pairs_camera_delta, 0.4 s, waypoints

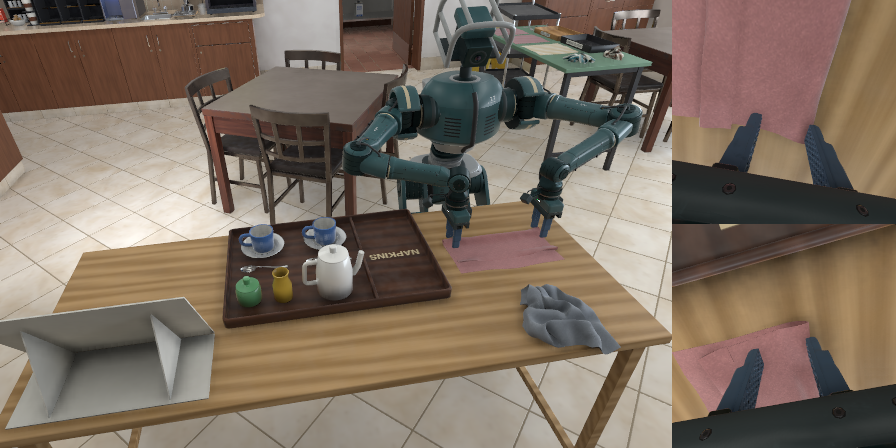R 362 46 1398, 6 83 56, -14 -54 83, 45. L 643 15 1427, 4 83 56, -14 -55 82, 45. Base. Camera 863, -4 -83 -56

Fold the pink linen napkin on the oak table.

R: position x=+0 y=+14 z=+12 rotation rx=+0.2 ry=-0.3 rz=+0.4 | L: position x=+0 y=+13 z=+12 rotation rx=+0.3 ry=-0.2 rz=-0.3 | base forward=+0 left=+0 turn_left=+0.0
